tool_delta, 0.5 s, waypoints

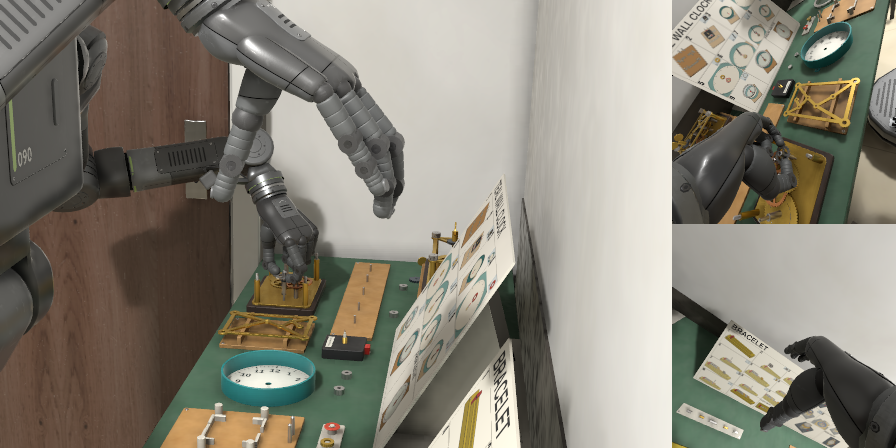R -19 186 715, 0 100 0, 99 0 -13, 96, tips 15 -12 123, 21 106 124, 4 106 125, -13 107 122, -28 104 102. L -74 571 1597, 1 100 3, -66 -2 75, 11, tips 17 -29 106, 18 -64 108, 6 -45 64, -10 -42 58, -22 -41 52. Base. Camera 621, 1 28 96, 100 -2 0

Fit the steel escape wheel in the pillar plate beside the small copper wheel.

R500500500500500500500t500500500 L500500513501499518497t499498498i500504498m500500500r500500500l500500500 B500500500
